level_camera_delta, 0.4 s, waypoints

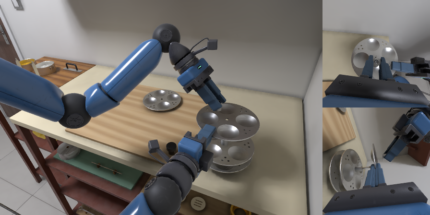R 101 389 438, 56 0 83, 0 -100 0, 3. L 133 342 501, 59 71 -39, -55 0 -83, 20. Base. Camera 550, -4 57 82, 100 7 0

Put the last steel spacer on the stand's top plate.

R500515498500500500498 L500500500500500500480 B500500500
